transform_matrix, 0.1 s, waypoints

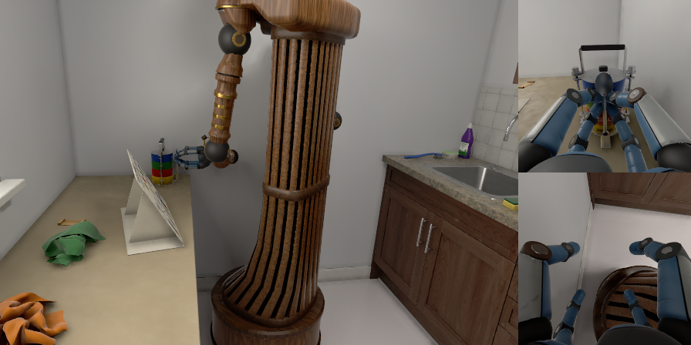R 39 -341 651, -37 -42 -83, -20 91 -37, 126, tips 0 -73 179, 73 0 179, 0 73 179, -73 0 179. L 544 102 933, 75 66 -4, 50 -52 69, 11, tips 0 15 177, 15 -1 177, 1 -16 178, -15 1 177. Base. Camera -817 1411 1447, 52 -80 -30, -83 -55 5
right matrix: -0.907 -0.201 -0.370 0.039 -0.028 0.905 -0.424 -0.341 0.420 -0.374 -0.827 0.651; gripper: 0.126; thumb: 0.000 -0.073 0.179; index: 0.073 0.000 0.179; middle: 0.000 0.073 0.179; ring: -0.073 0.000 0.179
left matrix: -0.437 0.499 0.749 0.544 0.537 -0.523 0.662 0.102 0.722 0.691 -0.039 0.933; gripper: 0.011; thumb: 0.000 0.015 0.177; index: 0.015 -0.001 0.177; middle: 0.001 -0.016 0.178; ring: -0.015 0.001 0.177
base: 0.000 0.000 0.000

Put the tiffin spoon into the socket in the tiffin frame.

right matrix: -0.907 -0.201 -0.370 0.039 -0.027 0.905 -0.425 -0.341 0.421 -0.375 -0.826 0.651; index: 0.072 0.000 0.179; middle: 0.000 0.072 0.178
left matrix: -0.434 0.499 0.750 0.544 0.539 -0.523 0.660 0.102 0.721 0.691 -0.042 0.928; gripper: 0.000; thumb: 0.002 0.009 0.174; index: 0.007 0.006 0.172; middle: -0.006 -0.007 0.173; ring: -0.008 -0.006 0.173
